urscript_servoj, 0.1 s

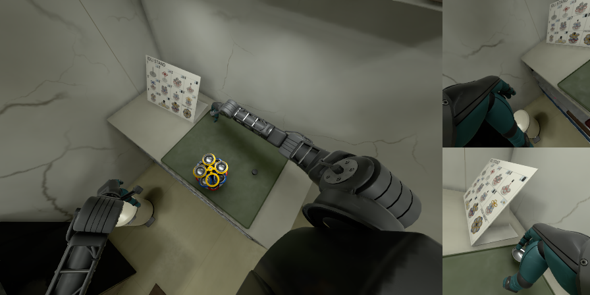R joints 17 36 -12 72 20 -44 48, 629 -478 930, 22 16 -96, 80 -59 8, 42, tips 15 7 124, 15 86 125, 6 43 74, -10 40 66. L joints 49 37 -61 115 28 -87 63, 526 102 1107, 0 0 -100, -100 0 0, 96, tips 15 12 123, 21 -106 124, 4 -106 125, -13 -107 122. Torso joints 529. Base. Camera 201 -48 1673, 29 -35 -89, -76 -65 0
servoj([0.2922, 0.6276, -0.2053, 1.2609, 0.3482, -0.7721, 0.8382]) # right
rq_move(142) # right
set_thumb([0.015, 0.007, 0.124]) # right
set_index([0.015, 0.086, 0.125]) # right
set_middle([0.006, 0.043, 0.074]) # right
set_ring([-0.010, 0.040, 0.066]) # right
servoj([0.8523, 0.6428, -1.0650, 2.0049, 0.4819, -1.5254, 1.0934]) # left
rq_move(0) # left
set_thumb([0.015, 0.012, 0.123]) # left
set_index([0.021, -0.106, 0.124]) # left
set_middle([0.004, -0.106, 0.125]) # left
set_ring([-0.013, -0.107, 0.122]) # left
set_torso([0.529])
set_base([0.000, 0.000, 0.0000])

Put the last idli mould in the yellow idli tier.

servoj([0.4120, 0.5625, -0.1770, 1.0577, 0.3007, -0.7553, 0.9058]) # right
rq_move(141) # right
set_thumb([0.015, 0.008, 0.124]) # right
set_index([0.015, 0.085, 0.125]) # right
set_middle([0.006, 0.044, 0.074]) # right
set_ring([-0.010, 0.040, 0.065]) # right
servoj([0.8524, 0.6428, -1.0645, 2.0042, 0.4830, -1.5249, 1.0929]) # left
